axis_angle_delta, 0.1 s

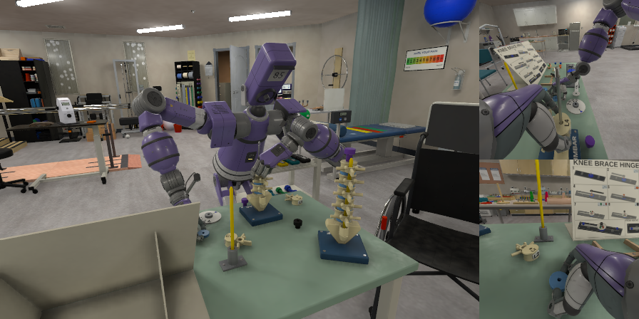R 446 -361 -3, 21 49 -85, 92 -39 0, 20, tips 17 22 107, 17 70 108, 6 44 66, -10 41 58. L 401 -133 162, -46 -17 -87, -34 94 0, 32, tips 15 -15 124, 15 -79 126, 6 -43 74, -10 -40 65. Base. Camera 1179 -527 473, -89 36 -28, 38 92 -2

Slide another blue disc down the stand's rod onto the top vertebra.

right position: 0.0 0.0 1.5; gripper: 0.5; thumb: -0.1 0.4 -0.1; index: 0.1 -0.5 -0.2; middle: 0.0 0.0 -0.2; ring: 0.0 0.1 -0.2
left position: 0.4 0.1 1.0; gripper: 3.2; thumb: 0.0 0.0 0.0; index: 0.0 0.0 0.0; middle: 0.0 -0.1 0.0; ring: 0.0 0.0 0.0
